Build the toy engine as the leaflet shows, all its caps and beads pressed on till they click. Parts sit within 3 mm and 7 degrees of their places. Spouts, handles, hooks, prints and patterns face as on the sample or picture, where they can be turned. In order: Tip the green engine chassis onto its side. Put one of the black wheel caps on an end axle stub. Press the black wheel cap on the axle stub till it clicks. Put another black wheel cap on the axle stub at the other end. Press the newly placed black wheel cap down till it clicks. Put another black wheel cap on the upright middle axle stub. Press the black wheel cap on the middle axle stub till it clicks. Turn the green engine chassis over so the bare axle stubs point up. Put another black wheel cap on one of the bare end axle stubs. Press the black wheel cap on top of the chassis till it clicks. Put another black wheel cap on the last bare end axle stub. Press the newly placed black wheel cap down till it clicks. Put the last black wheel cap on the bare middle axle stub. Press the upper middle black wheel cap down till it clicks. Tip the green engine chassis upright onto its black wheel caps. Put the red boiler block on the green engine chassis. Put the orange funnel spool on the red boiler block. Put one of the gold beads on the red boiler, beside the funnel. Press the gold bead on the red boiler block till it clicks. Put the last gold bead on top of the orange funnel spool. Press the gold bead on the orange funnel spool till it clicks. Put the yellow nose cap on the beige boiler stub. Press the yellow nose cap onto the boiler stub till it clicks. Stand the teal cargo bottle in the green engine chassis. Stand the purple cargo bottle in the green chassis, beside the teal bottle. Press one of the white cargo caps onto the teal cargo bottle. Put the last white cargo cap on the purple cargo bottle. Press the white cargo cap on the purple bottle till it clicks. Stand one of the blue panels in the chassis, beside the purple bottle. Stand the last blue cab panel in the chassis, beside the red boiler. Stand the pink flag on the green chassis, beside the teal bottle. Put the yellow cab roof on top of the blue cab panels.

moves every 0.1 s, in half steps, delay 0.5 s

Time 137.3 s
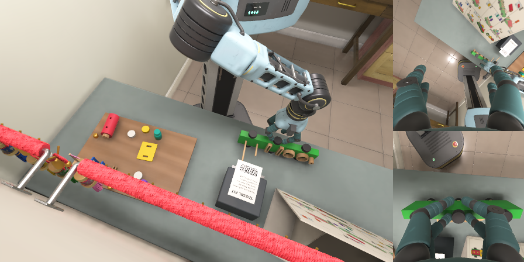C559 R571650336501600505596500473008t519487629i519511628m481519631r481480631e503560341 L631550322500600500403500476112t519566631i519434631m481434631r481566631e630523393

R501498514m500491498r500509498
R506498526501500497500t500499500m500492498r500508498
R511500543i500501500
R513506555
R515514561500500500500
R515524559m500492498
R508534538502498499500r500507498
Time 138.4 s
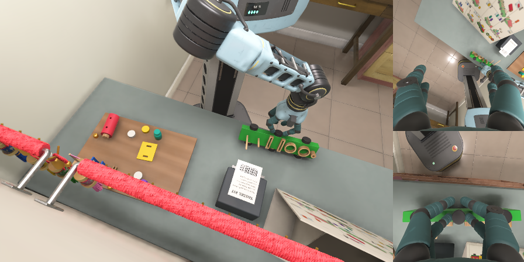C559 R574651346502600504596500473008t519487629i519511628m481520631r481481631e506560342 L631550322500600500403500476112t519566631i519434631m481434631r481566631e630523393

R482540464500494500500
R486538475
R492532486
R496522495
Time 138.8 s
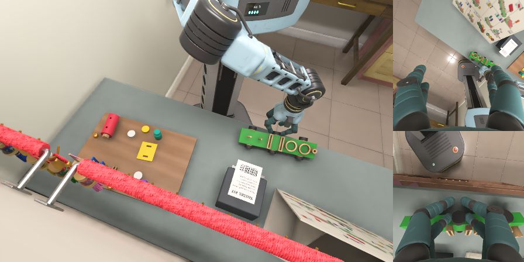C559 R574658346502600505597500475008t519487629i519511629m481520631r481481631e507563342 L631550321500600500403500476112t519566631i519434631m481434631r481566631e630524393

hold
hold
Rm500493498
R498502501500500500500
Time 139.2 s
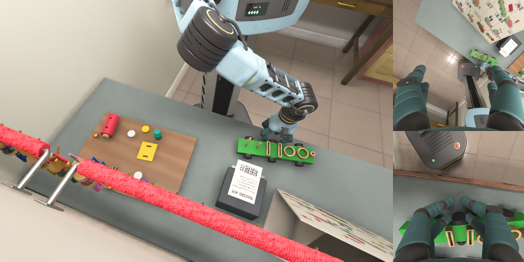C559 R572664341501600506598500478008t519487629i519511629m481520631r481480631e506568341 L631550322500600500403500476112t519566631i519434631m481434631r481566631e630524393

hold
hold
hold
hold
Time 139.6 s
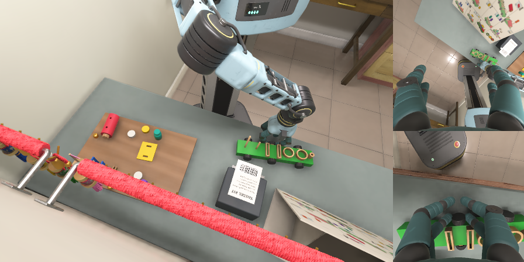C559 R572666341502600505598499478008t519487629i519511629m481519631r481480631e507569341 L631550322500600500403500476112t519566631i519434631m481434631r481566631e630523393

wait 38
R498500501t500498501i500502500m500494499r500506499
Rt500494501i500507501m500499499r500501499
Rt500489502i500513502m500505500r500496500
Rt500490501i500513501m500506500r500494500
Ri500509501m500506500r500494500
R499498503m500505500r500497500
Rm500504500
Ri500501500
Rm500501500
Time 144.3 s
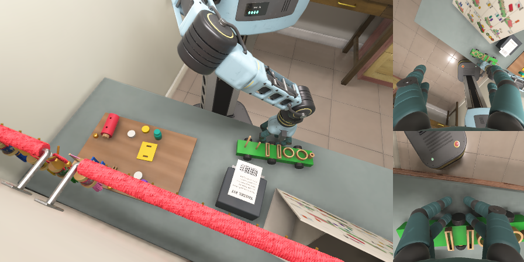C559 R572666341502600505598500478027t519478631i519521631m481522631r481478631e506569341 L631550322500600500403500476112t519566631i519434631m481434631r481566631e630524393

Rm500499500
R498498501
R498496501
R499482509
R500460522t500498500i500502500m500501500r500499500
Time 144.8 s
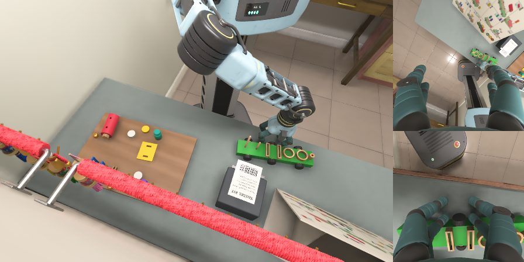C559 R572665341502600505598500478034t519475631i519525631m481527631r481474631e506569341 L631550322500600500403500476112t519566631i519434631m481434631r481566631e630523393

R476440531t500493500i500507500m500506500r500493500e472456500
R437432536e436440502
R391438528502498499500e396440504
R355450519
R333462508504496500500e325480524
R323468503e306514542
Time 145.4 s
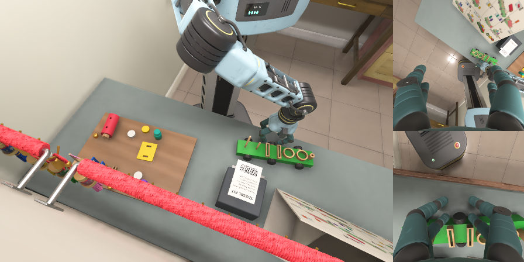C559 R571661343502600505598500478038t519473631i519527631m481527631r481473631e505565341 L631550321500600500403500476112t519566631i519434631m481434631r481566631e630523393

R320474502504496500500e292540567
R318476503e295554596
R317482506503498503500e310562623
R316484508503498503500e329566649
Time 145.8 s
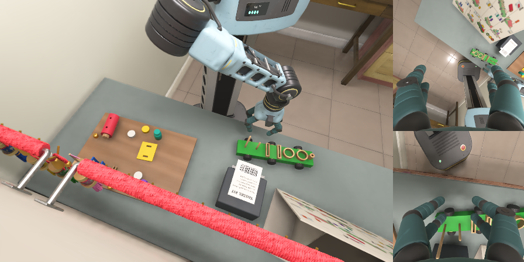C559 R552652346502600506598499479048t519468631i519532631m481532631r481468631e485557342 L631550322500600500403500476112t519566631i519434631m481434631r481566631e630523393

R314490509503496503500
R315494511
R316498513503498503500
R317502516503498503500
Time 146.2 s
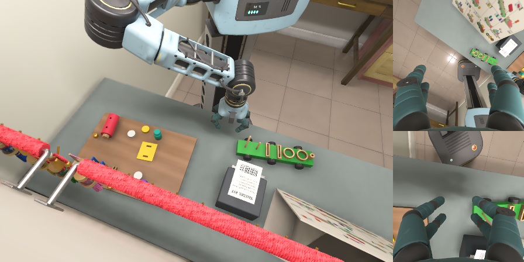C559 R524648346503600507598498481048t519468631i519532631m481532631r481468631e452564355 L631550321500600500403500476112t519566631i519434631m481434631r481566631e630523393

R316506519503498503500
R314510520
R314510520504498505500e496528626
R314512520504498505500e504520602
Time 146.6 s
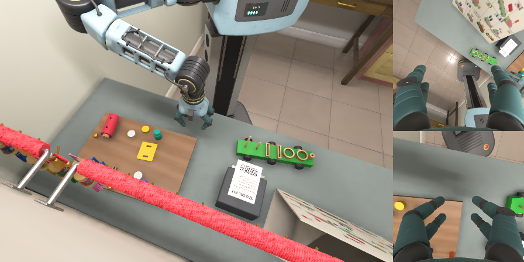C559 R495646347504600509598498482048t519468631i519532631m481532631r481468631e431574383 L630550322500600500403500476112t519566631i519434631m481434631r481566631e630524393

R317512521503496503500e508516581
R319512522e508508559
R340514520e507504538
R369516517501498504500e503500518
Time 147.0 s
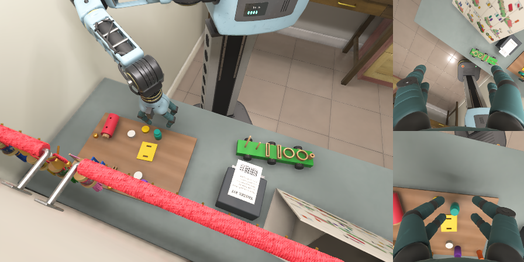C559 R467648349504599510599498483048t519468631i519532631m481532631r481468631e427580409 L630550322500600500403500476112t519566631i519434631m481434631r481566631e630524393

R411514514e501500508
R450510509
hold
R493500503501500502500
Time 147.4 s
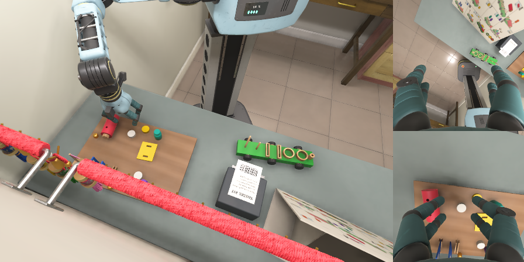C559 R439650351504599511599498485048t519468631i519532631m481532631r481468631e428582420 L630550322500600500403500476112t519566631i519434631m481434631r481566631e630524393

hold
hold
hold
hold
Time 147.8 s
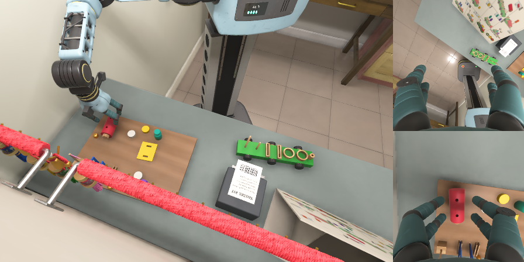C559 R428652352503599512599499486048t519468631i519532631m481532631r481468631e428582421 L630550321500600500403500476112t519566631i519434631m481434631r481566631e630524393

hold
hold
hold
hold
R504498500
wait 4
R501522504
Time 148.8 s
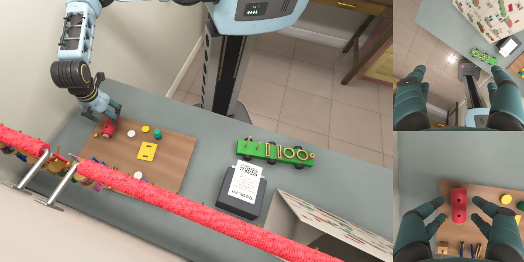C559 R427652352502599513599500485048t519468631i519532631m481532631r481468631e428582421 L630550322500600500403500476112t519566631i519434631m481434631r481566631e630524393

R503546503498500501500
R503558503
R501552504t500506500i500494500m500494500r500506500
R501536504t500504500i500497500m500497500r500503500
R501520504t500504499i500493499m500493499r500507499
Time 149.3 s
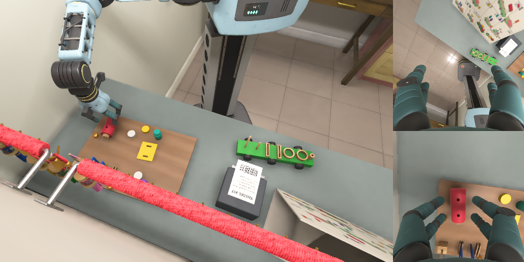C559 R428652352502599512599500485048t519468631i519532631m481532631r481468631e428582420 L630550322500600500403500476112t519566631i519434631m481434631r481566631e630524393

Rt500504500i500496500m500496500r500504500
R501504502t500504500i500495500m500496500r500505500
Rt500504501i500496501m500496501r500504501
Rt500501500i500496500m500497500r500503500
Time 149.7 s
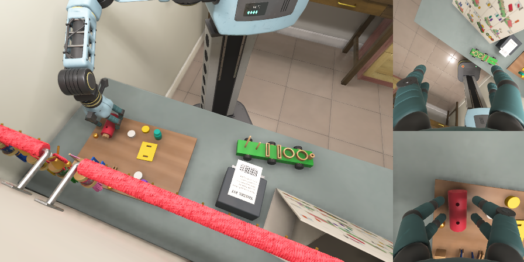C559 R428660352502599512599500485044t519470631i519530631m481530631r481470631e428581418 L630550321500600500403500476112t519566631i519434631m481434631r481566631e630524393

Rt500505498i500489497m500490497r500510497
Rt500510496i500482494m500483494r500517494
Rt500511497i500482494m500482494r500518494
Rm500484495
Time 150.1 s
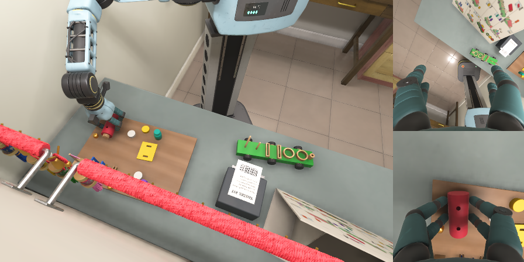C559 R428662352502599512599500485035t519475631i519526631m481526631r481474631e428581418 L631550322500600500403500476112t519566631i519434631m481434631r481566631e630524393

R503496503m500484495r500517495
R509478501e502508506
R523456499500502500500
R561440491498518501500
R602434485498538501500
R632432480498552501500e497502477
R650430477498556501500e496504463
